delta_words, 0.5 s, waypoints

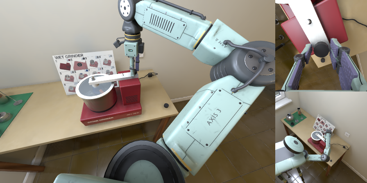R -20 277 412, -1 100 0, 21 1 98, 41. Base. Head 8 47. Camera 1346, 0 73 68, 100 0 0

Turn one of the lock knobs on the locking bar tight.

R right 1 away 1 tipaway 1 ccw 31 open 1 B500500500 E501500
